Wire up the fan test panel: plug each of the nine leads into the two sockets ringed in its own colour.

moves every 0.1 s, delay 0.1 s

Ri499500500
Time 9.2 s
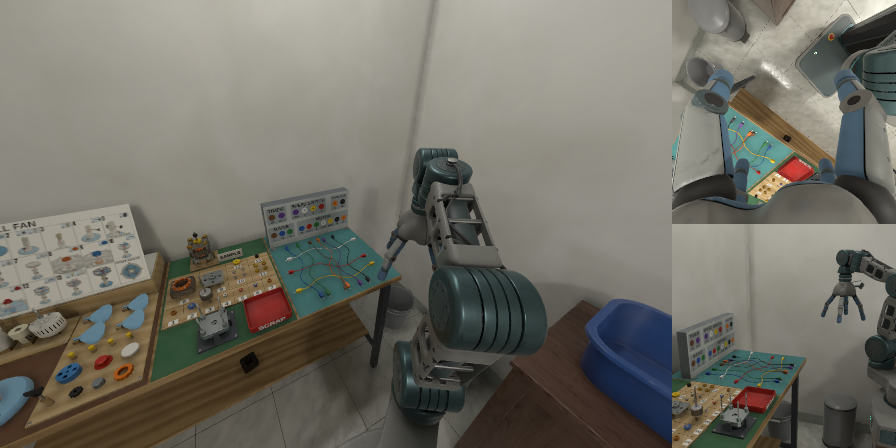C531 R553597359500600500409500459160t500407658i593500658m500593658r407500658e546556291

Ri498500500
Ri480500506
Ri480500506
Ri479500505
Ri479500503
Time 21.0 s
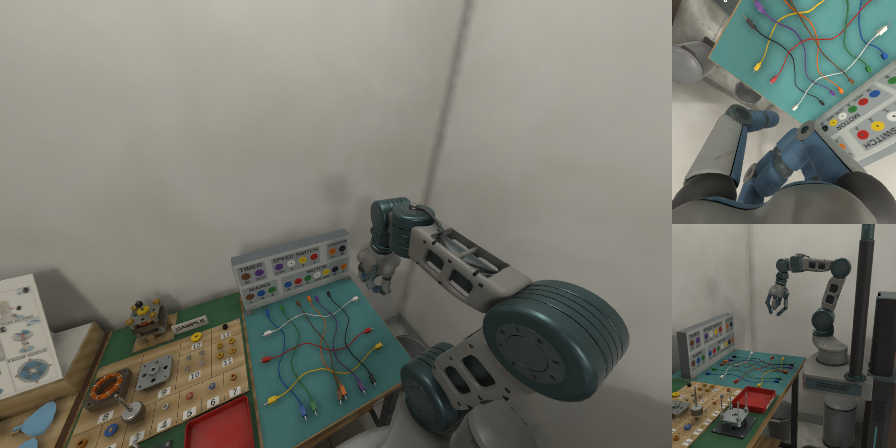C531 R528619365495597526466474591021t500478658i478500594m500518658r518500623e562557283

R484513493503533514500e514501496
R485513492503532514500e514502496
R486512491503530514500e514501498
R487511491502528514500
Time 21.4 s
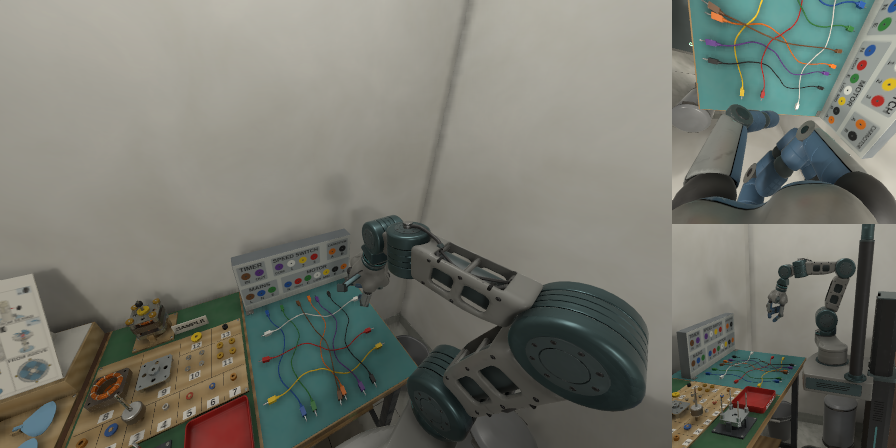C531 R521625362491594534516468593021t500478658i478500594m500518658r518500623e568558282

R488510491501527515500
R488510492501525515500e511502498
R489509492501524515500e511500499
R492507491500522514500e510500499
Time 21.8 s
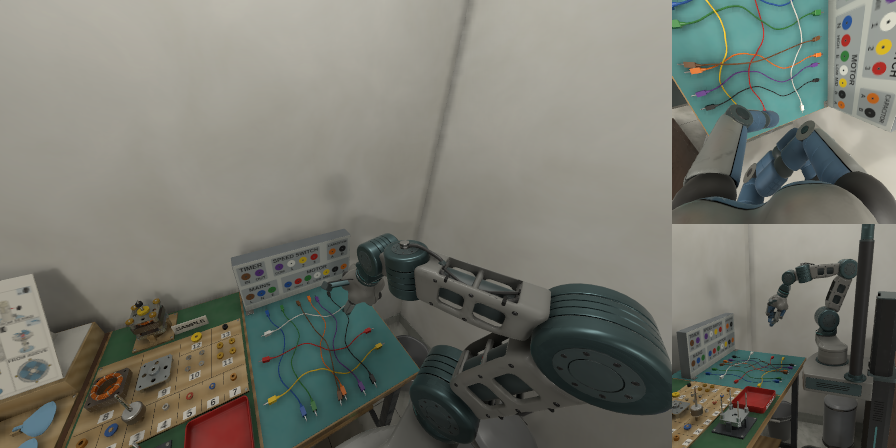C531 R516629359487591540556474578021t500478658i478500594m500518658r518500623e574559282

R492506491500519513500e510501499
R492506492500517512500e508501500
R494505493500515511500
R494504494500512510500
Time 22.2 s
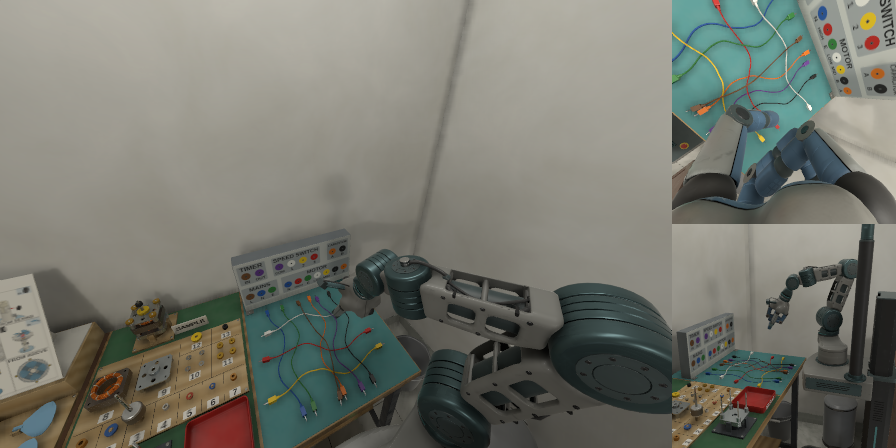C531 R513632356483588545580486558021t500478658i478500594m500518658r518500623e577559282

R495504495499510508500
R497503496499508507500
R497502497500506505500
R498501498500504503500
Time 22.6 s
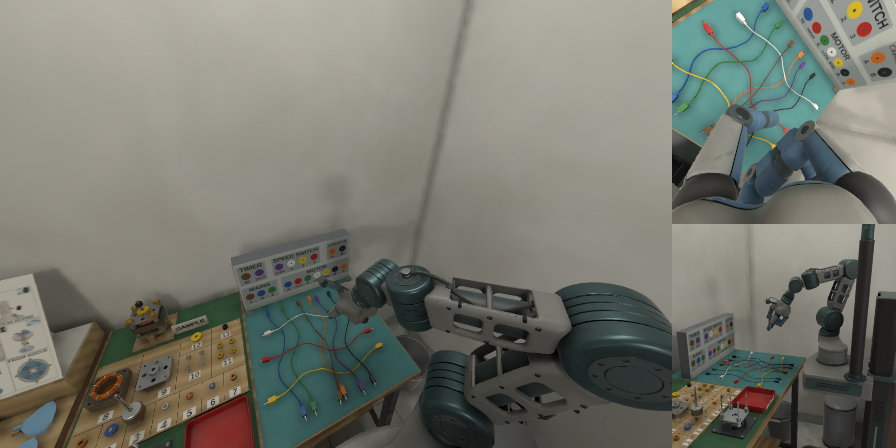C531 R510633354479585548589497545021t500478658i478500594m500518658r518500623e580559283

R499500499500502502500
hold
hold
R494503502e491495501
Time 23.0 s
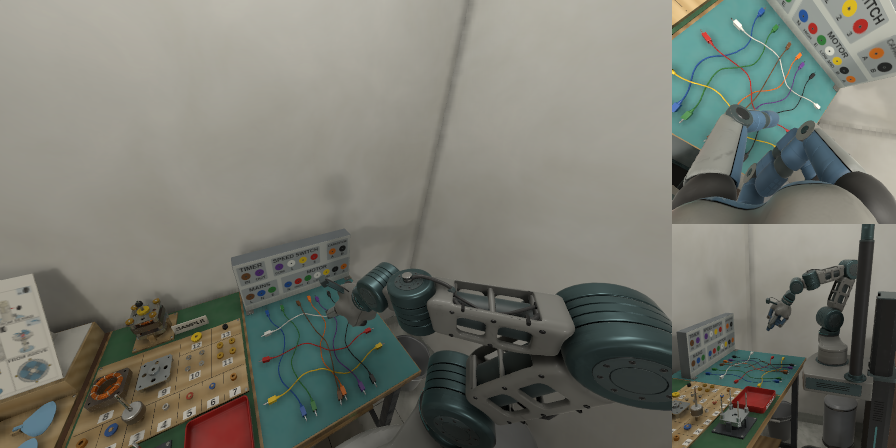C531 R510634353478585549591500541021t500478658i478500594m500518658r518500623e580560283

R487506504499500500500e482491504
R477511506499499500500
R469514510499498500500
R459518514499498499500
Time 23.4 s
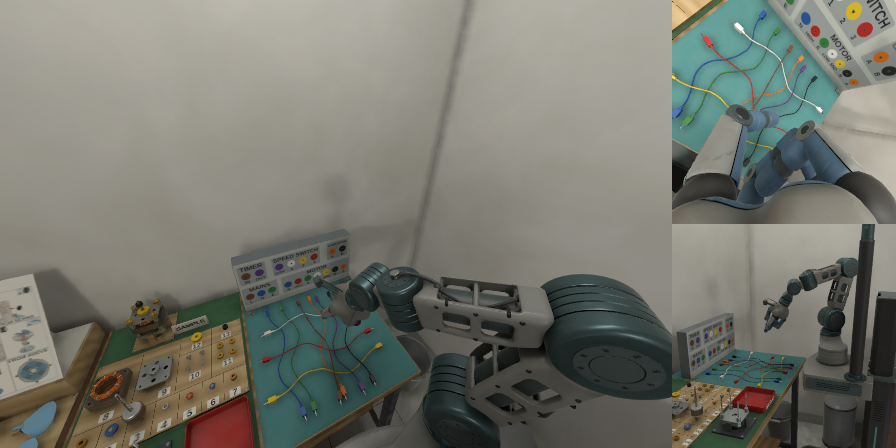C531 R505636355478585548591500542021t500478658i478500594m500518658r518500623e574557286

R452521515499499499500
R448523515499499499500
R448523516499498500500
R449523516499498500500
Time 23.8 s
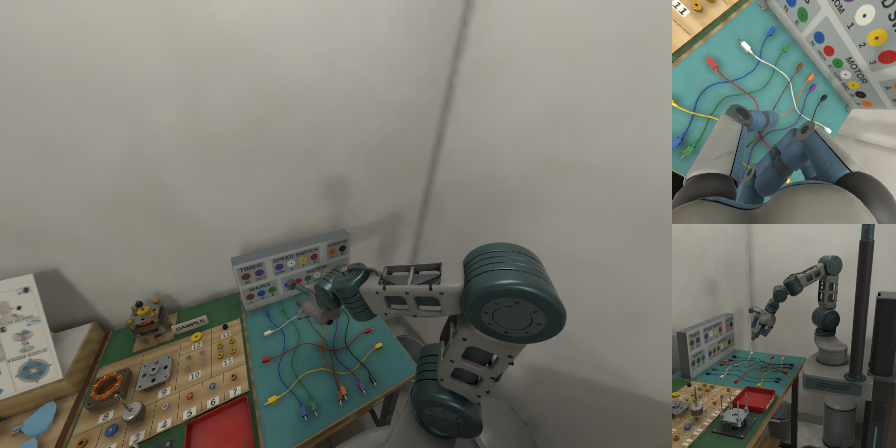C531 R486645360479586545590500543021t500478658i478500594m500518658r518500623e554555299

R449523516499498500500
R448523516499498500500
R449522516499498500500
R455519514499498500500
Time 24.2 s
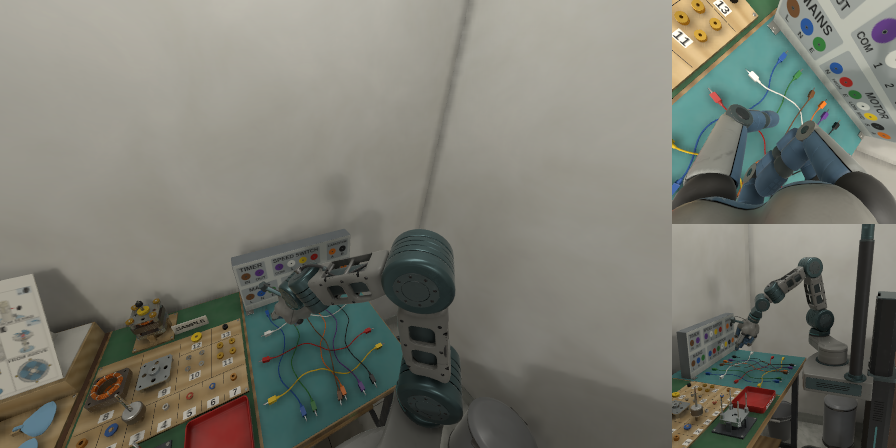C531 R465655367478588543589500546021t500478658i478500594m500518658r518500623e531558310

R462516512
R473511509500499500500
R482507506
R491503503
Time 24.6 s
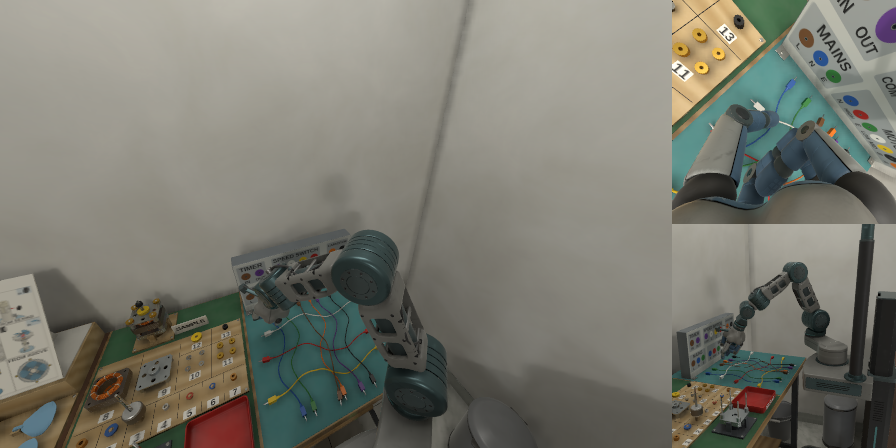C531 R449662372478589541588500547021t500478658i478500594m500518658r518500623e514563317

hold
hold
hold
R498505504502499502500
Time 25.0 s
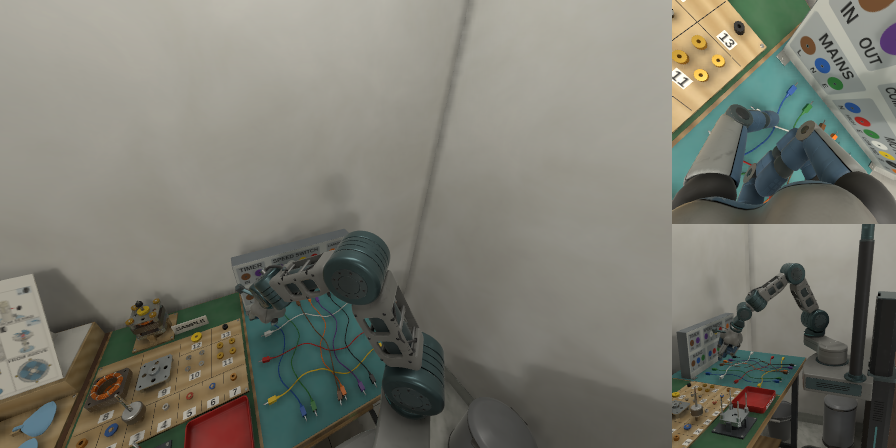C531 R447662373478588541588500547021t500478658i478500594m500518658r518500623e512564318

R495511510505499503500
R490520518509499505500
R486527524512499507500
R485532527514499508500
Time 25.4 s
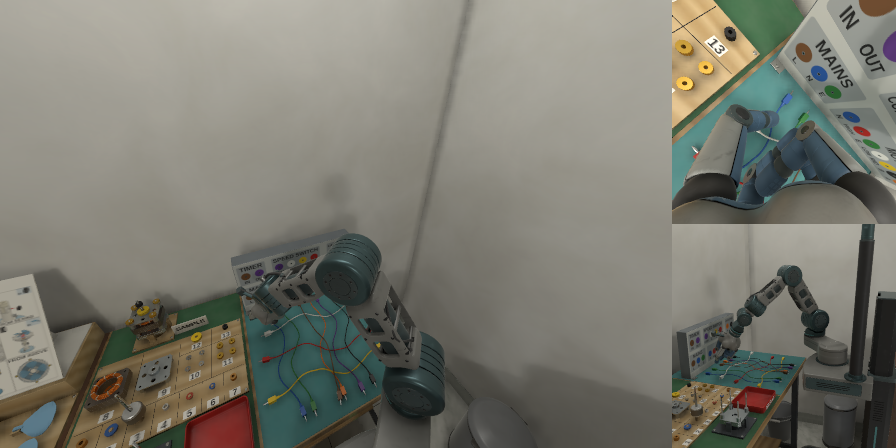C531 R443668379473583549587500549021t500478658i478500594m500518658r518500623e509566320

R486533526513498507500
R488531520510499506500
R492528514506499504500
R496520508
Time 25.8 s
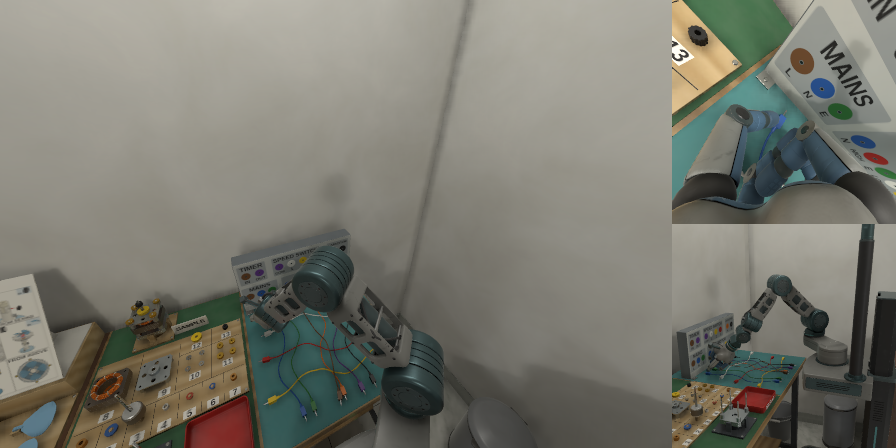C531 R438681388465572560587500550021t500478658i478500594m500518658r518500623e497576325

R499512504
hold
R500502500
hold
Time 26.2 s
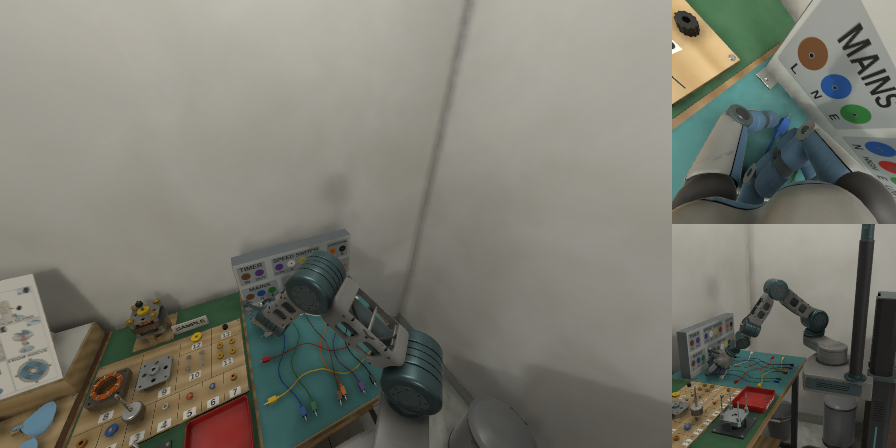C531 R437686390464571561586500550021t500478658i478500594m500518658r518500623e493581327

hold
Rm500500499
Rm500501499
R500499500
hold
Rm500500501
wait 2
Rt500506500m500491500
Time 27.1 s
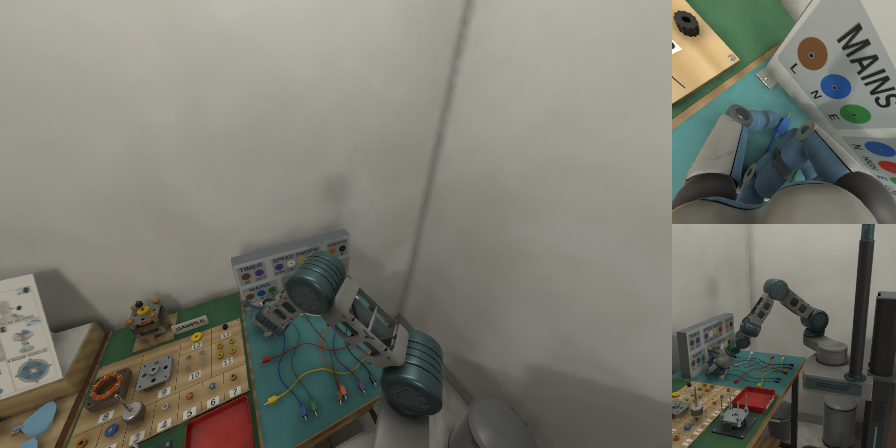C531 R437686390464571561586500550021t500478658i478500594m500518658r518500623e494581327

Rm500491499
Rm500491498
hold
Rt500503499m500492497
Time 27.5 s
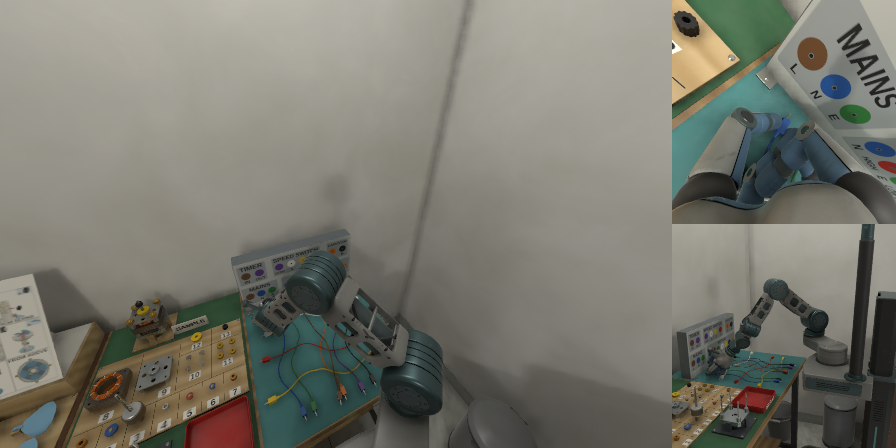C531 R437685390464571561586500550009t500483658i478500594m500511657r518500623e494581327

Rt500504498m500489496
Rt500506498m500487495
Rt500507497m500486493
Rt500509496m500485491
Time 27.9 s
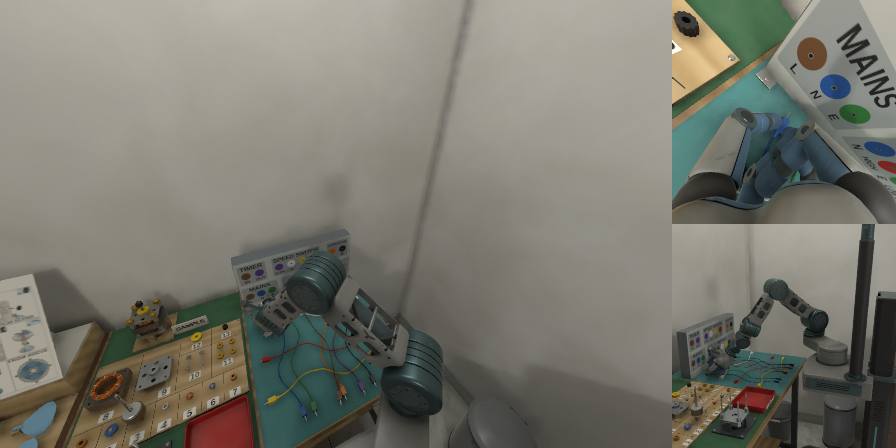C531 R437685390464571561586500550007t500482658i478500594m500509658r518500623e494581327

Rt500511495m500487492
hold
hold
R500497500
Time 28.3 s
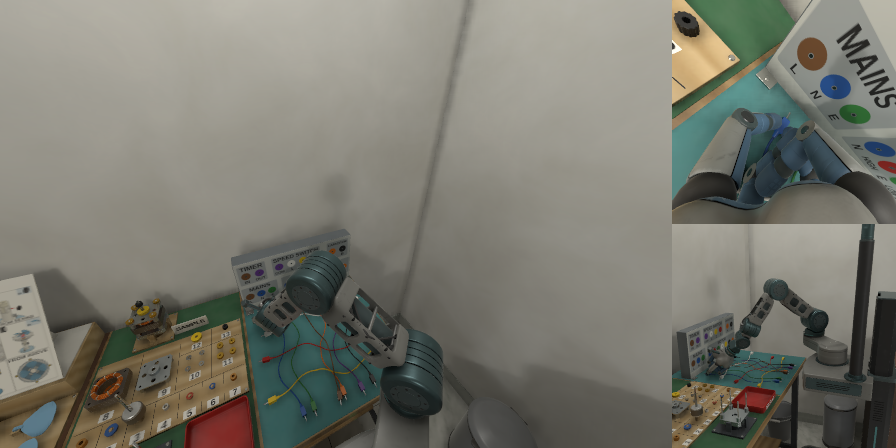C531 R437685390464571561586500550007t500483658i478500594m500509658r518500623e494581327

R500492500
R500485500
R500480500
R499475501500502500500
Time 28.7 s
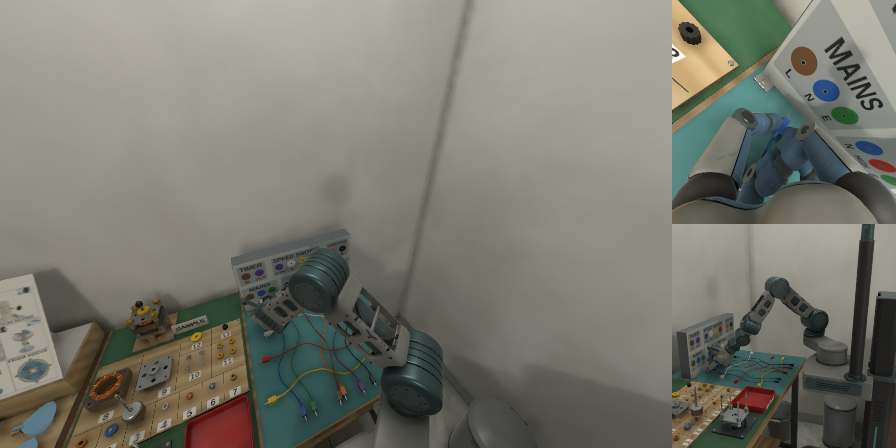C531 R437681390464571561586500550007t500483658i478500594m500509658r518500623e495579327

R497474503
R495476505500503500500
R495481506500503500500
R496487505500503500500
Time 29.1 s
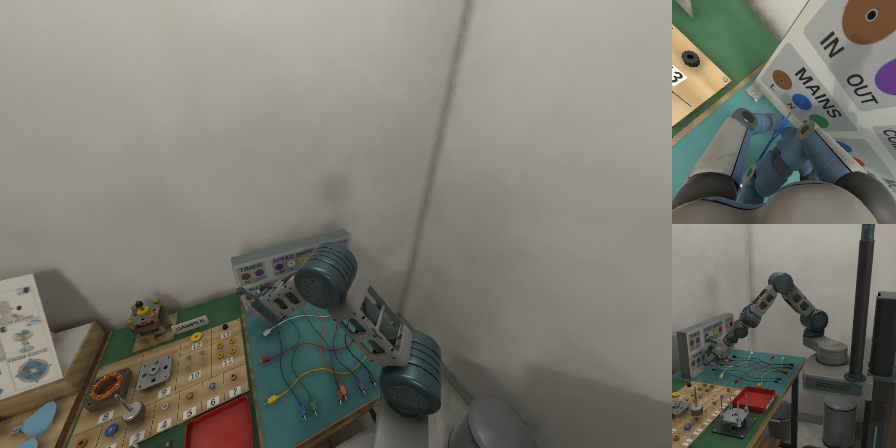C531 R436671391466571562588501548007t500483658i478500594m500509658r518500623e499574325

R497493504500503499500
hold
hold
R500500500
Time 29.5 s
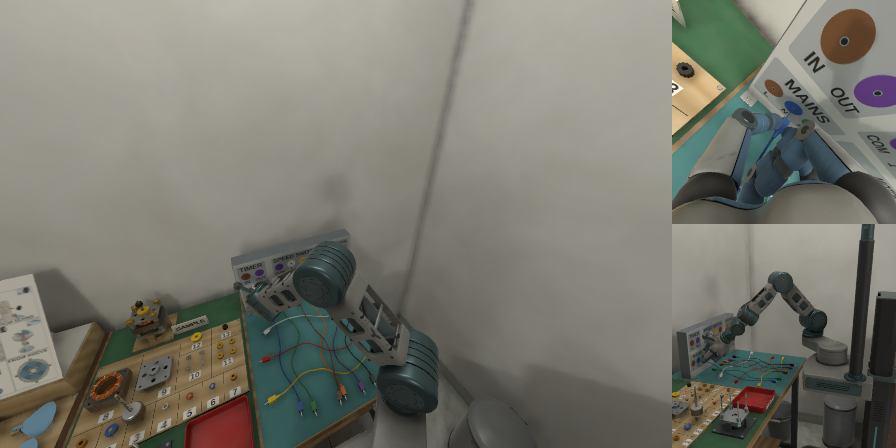C531 R435669393469571563589500545007t500483658i478500594m500509658r518500623e498573324

hold
hold
hold
R498500503499501500500
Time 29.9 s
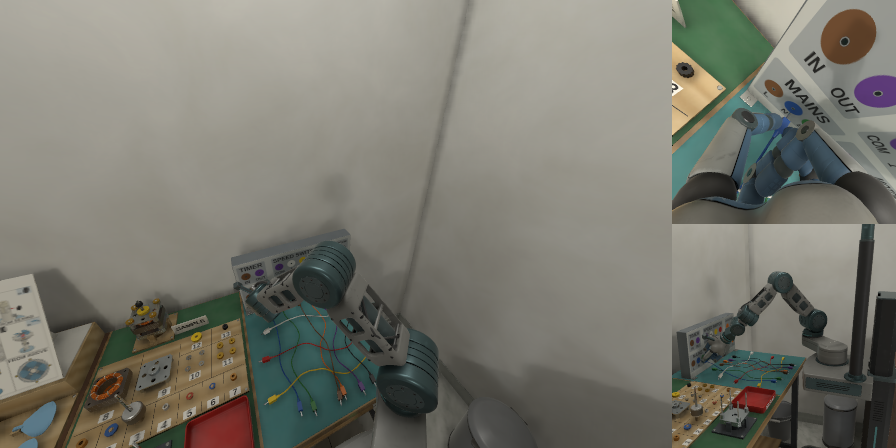C531 R435669393469571563589500545007t500483658i478500594m500509658r518500623e498573324

R497500506499503500500
R496500507
R497500506499501500500
hold
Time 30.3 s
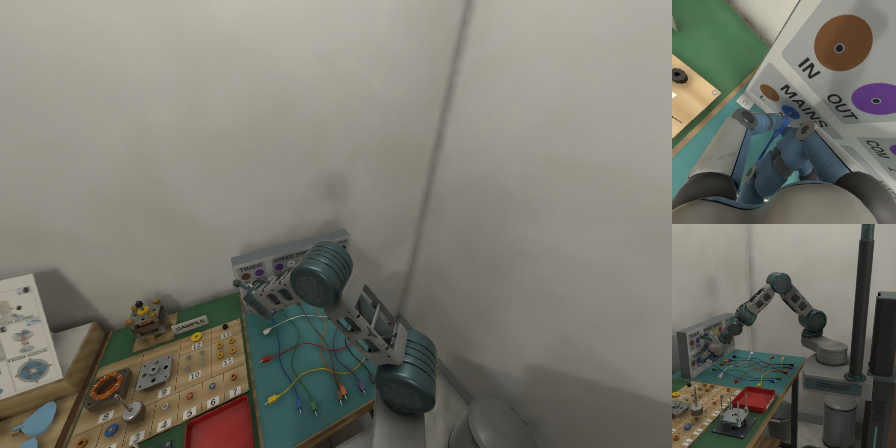C531 R434669395470572563591500542007t500483658i478500594m500509658r518500623e497574325

hold
R500500501
hold
hold
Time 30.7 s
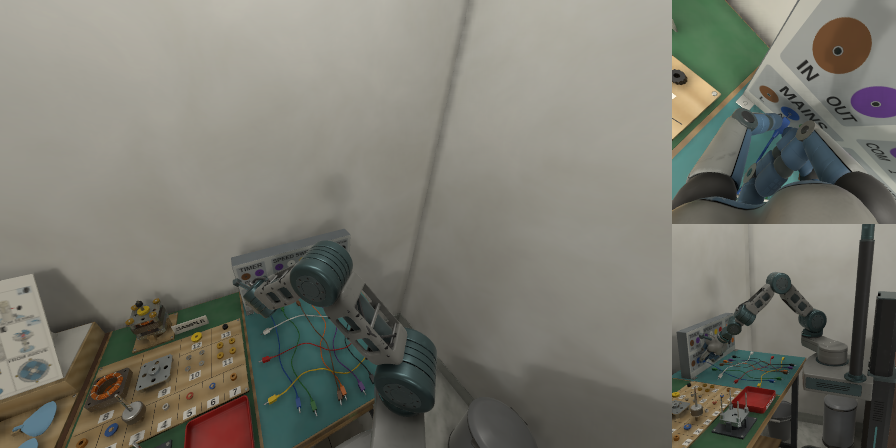C531 R433669395470572562591501542007t500483658i478500594m500509658r518500623e496574326

R498501505
R496502509
hold
R498501505t500502499m500498498
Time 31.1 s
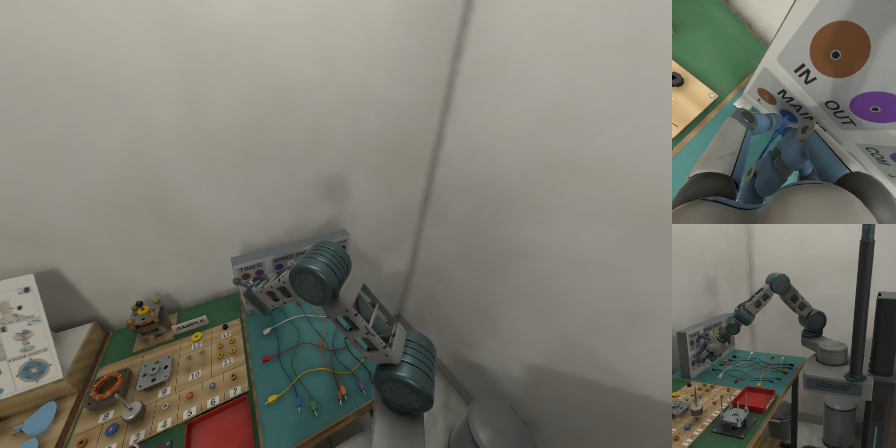C531 R433669397471573562591500543006t500483658i478500594m500509657r518500623e496574327

Rm500497497
Rt500503498m500495496
Rt500505497m500493495
Rt500506497m500491495
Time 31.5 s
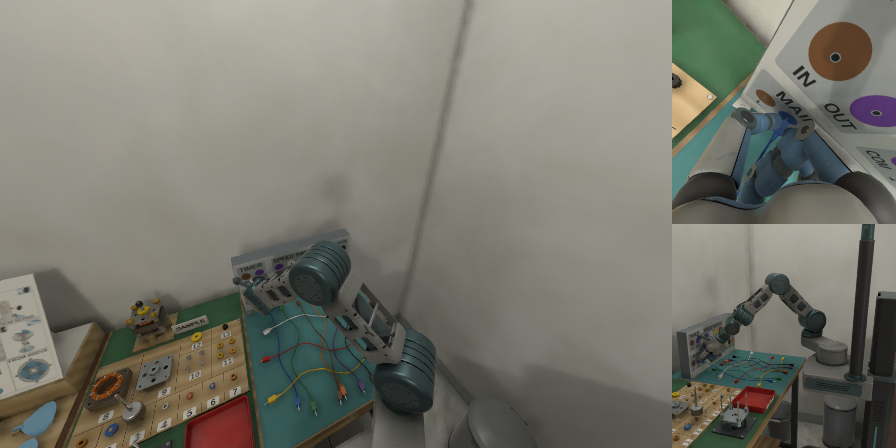C531 R433669397470573562591500543008t500483658i478500594m500509656r518500623e496575327

Rt500507497m500489495
Rt500498498m500508500
Rt500494498
Rt500490498m500508500
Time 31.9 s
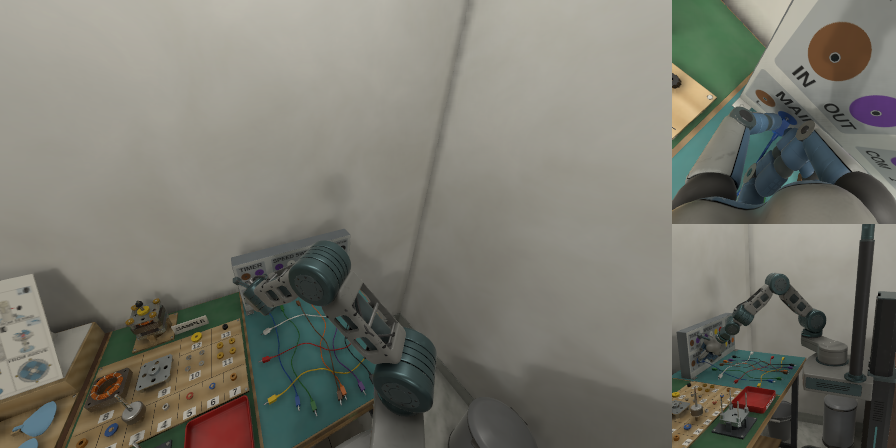C531 R432669397470572562591501542011t500482656i478500594m500512656r518500623e496575327

R500501500t500493501m500508500
Rt500499502m500503501
Rt500503502m500501501
Rm500499501
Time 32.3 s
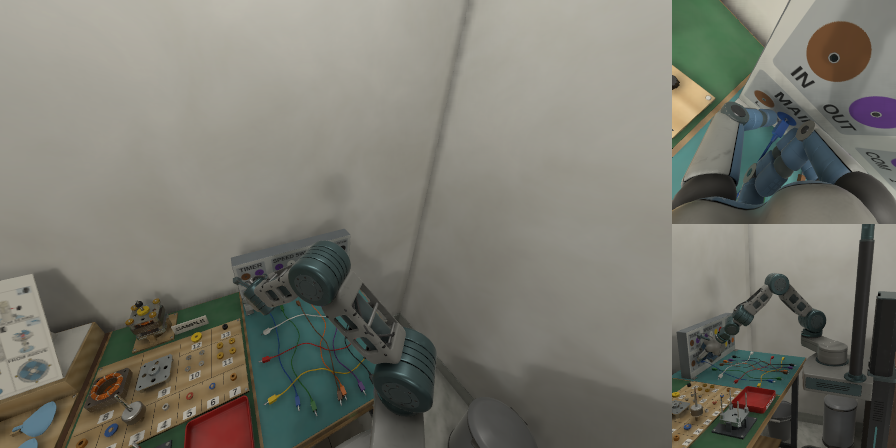C531 R432669398470572562591501542026t500475657i478500594m500520656r518500623e495575327

Rt500502500
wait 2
R501500497
R502501494501500500500e504502495
R503503491e503502494
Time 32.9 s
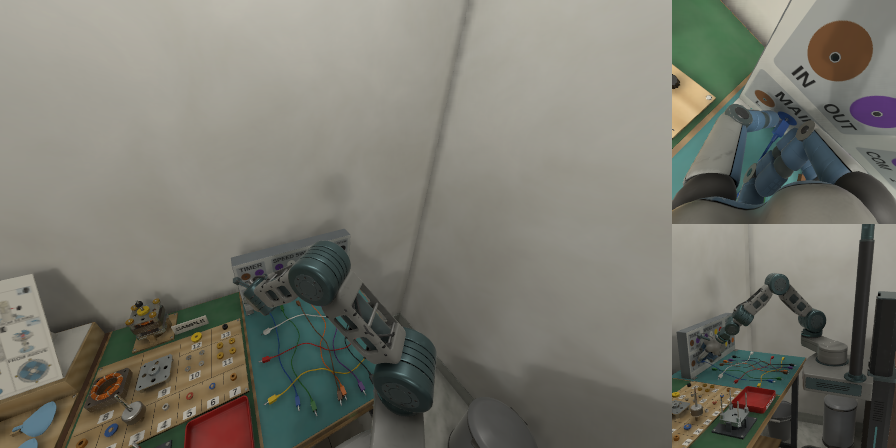C531 R433669397470572562591501542022t500478657i478500594m500519657r518500623e496575327

R503504488501499501500
R503503489501499501500
R502502492
hold
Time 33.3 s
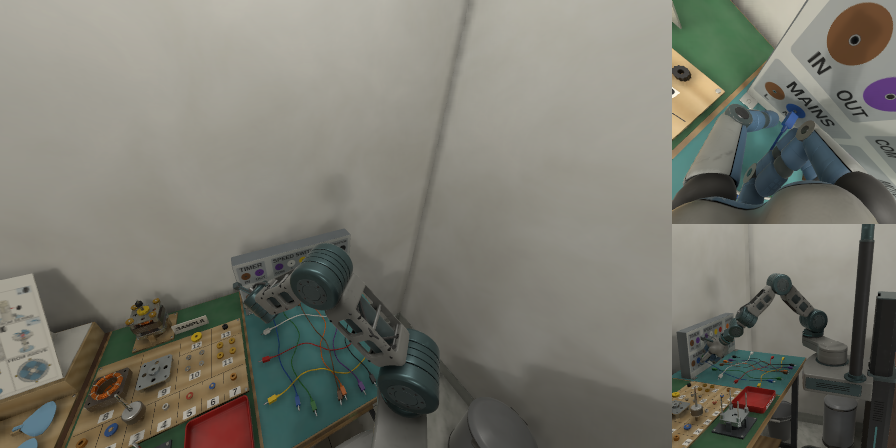C531 R434670393469571563590501543022t500478657i478500594m500519657r518500623e497575325

R500501499
hold
hold
hold
Rt500514499m500491499
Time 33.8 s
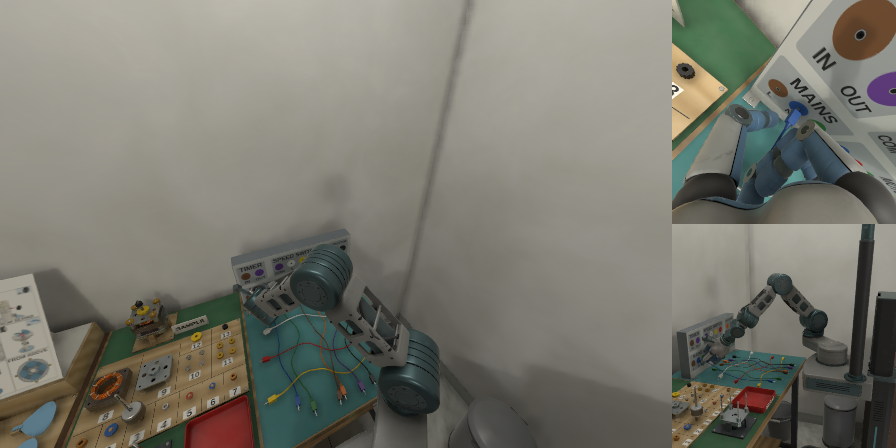C531 R434671392469571563590501543022t500478657i478500594m500519657r518500623e497575324

hold
Rm500490498
Rm500493498
Rt500503500m500491497
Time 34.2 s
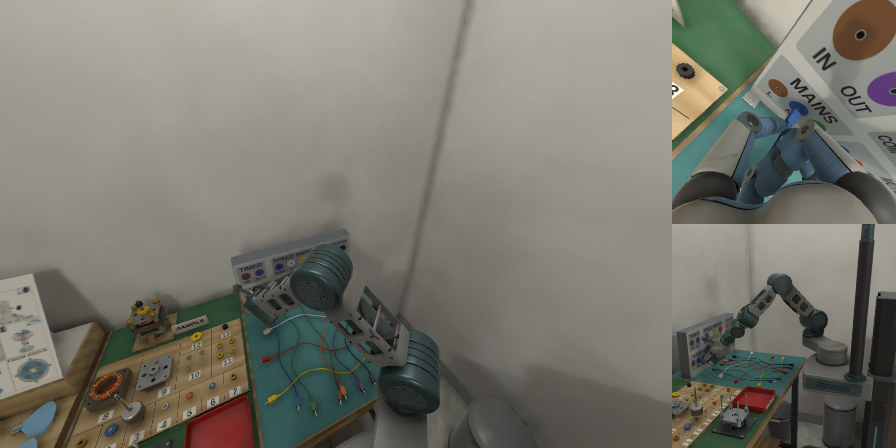C531 R434671392469571563590501543002t500490657i478500594m500511657r518500623e497575324

Rt500505499m500488495
Rt500507498m500487494
Rt500509497m500485493
Rt500510495m500483490
Rt500511493
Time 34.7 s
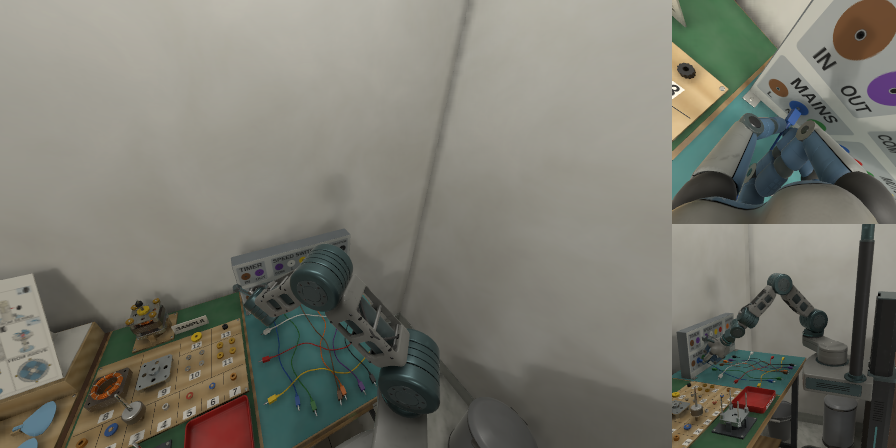C531 R434671392469571563590501543001t500491658i478500594m500510658r518500623e497575324

R500500501
hold
hold
R499499503
R497498506
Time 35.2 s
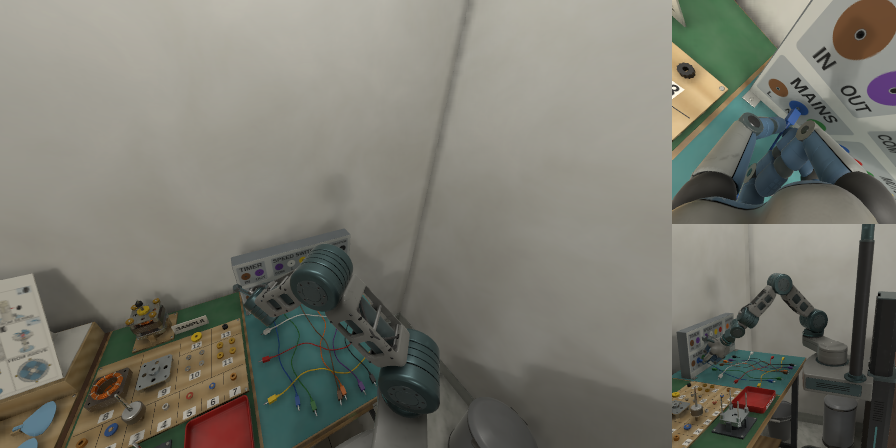C531 R434671392469571563590501543000t500490658i478500594m500510657r518500623e497575324

R496498508
R495498511t500502498m500494496
R495498513t500504498m500490494
R495498514t500506497m500488492
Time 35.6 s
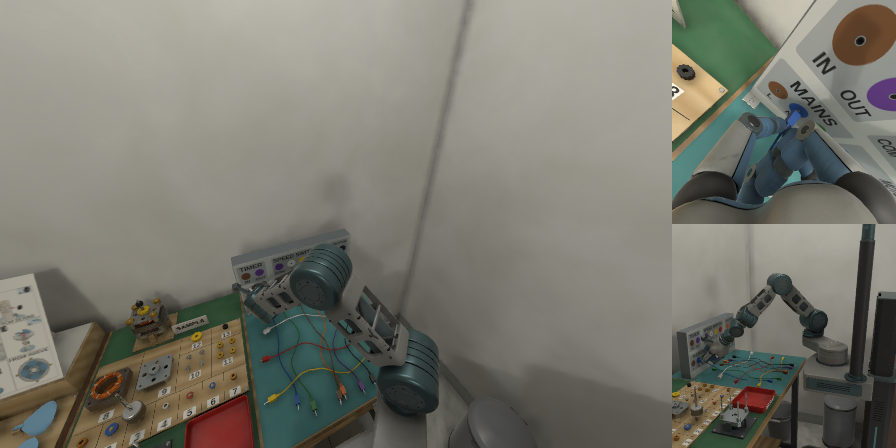C531 R433670393469572563590500544001t500490657i478500594m500510657r518500623e496575325

R495500513t500509496m500485490
R494499515t500512494m500484490
R494499515t500514493m500485492
hold
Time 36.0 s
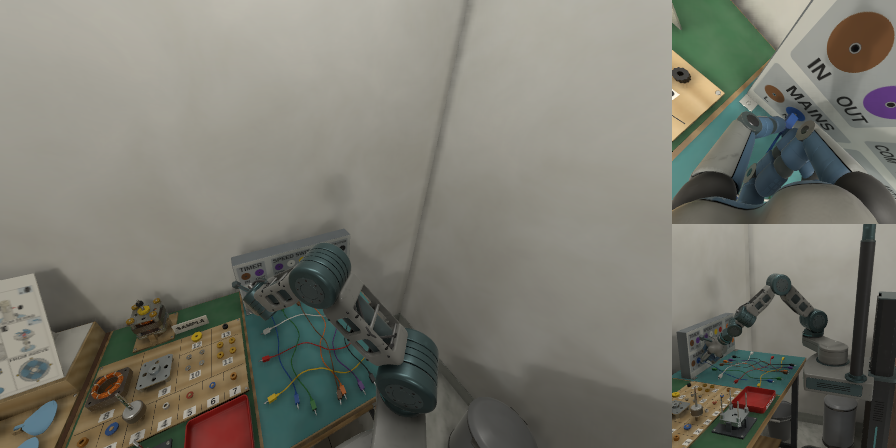C531 R432670396469572563590500544000t500490657i478500594m500509655r518500623e495575327

Rt500504499m500493499
Rt500505498m500491498
Rt500506498m500491499
Rt500489498m500508500
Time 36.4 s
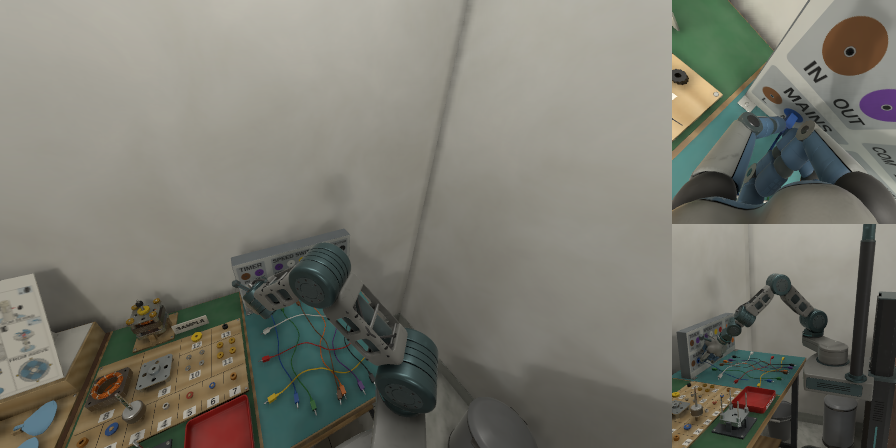C531 R432670396470572562590500544001t500490658i478500594m500509657r518500623e495575327

Rm500508500
Rt500489498
Rt500489499m500508500
R500499498501500500500t500496501m500505499
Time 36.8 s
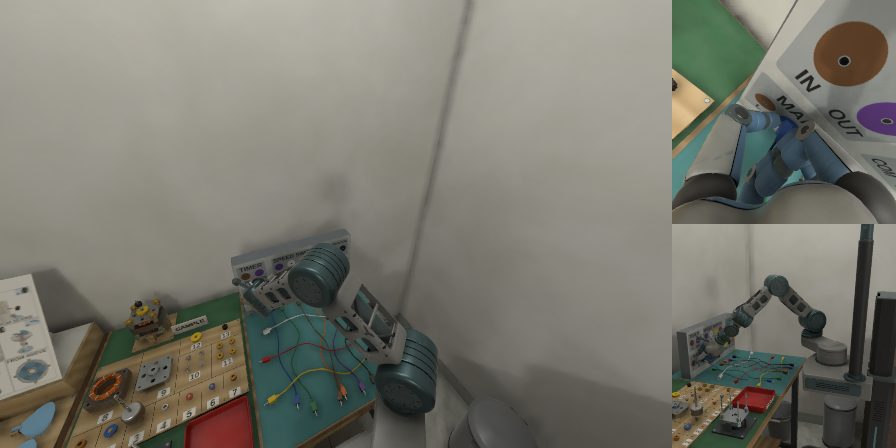C531 R431670398469571563590501543019t500478656i478500594m500516657r518500623e495576327

Rt500500502m500502500
Rt500504502m500499501
Rm500498501
hold
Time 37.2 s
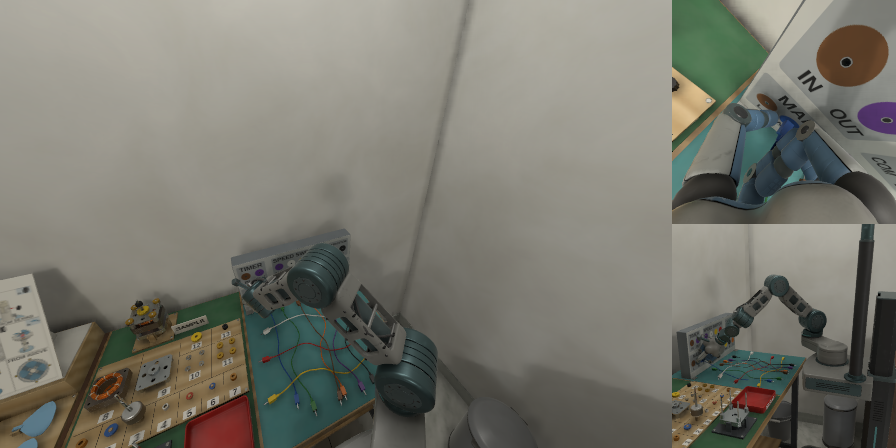C531 R431670398469571564590500543024t500477658i478500594m500520657r518500623e495576327

hold
Rm500499500
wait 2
R501496499
R503492497
R507487495499500500500
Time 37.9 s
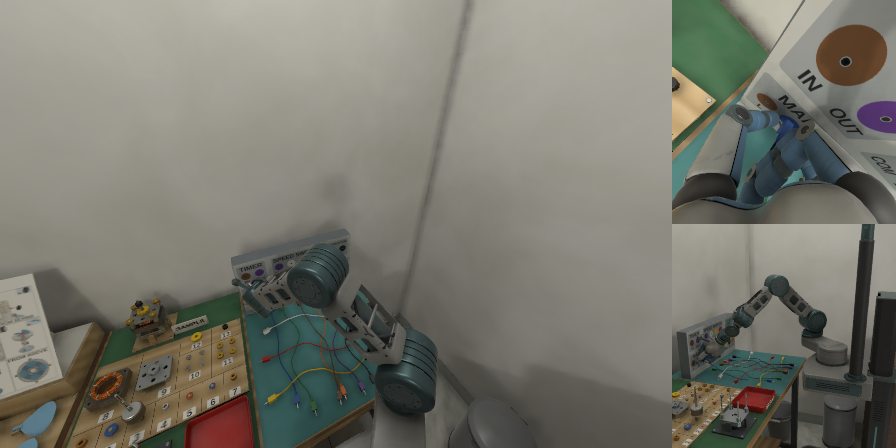C531 R431670398469571564590500543021t500478658i478500594m500518657r518500623e495576327

R512485493498499499500
R522485491497498498500
R533487489495497497500
R544491489492496496500
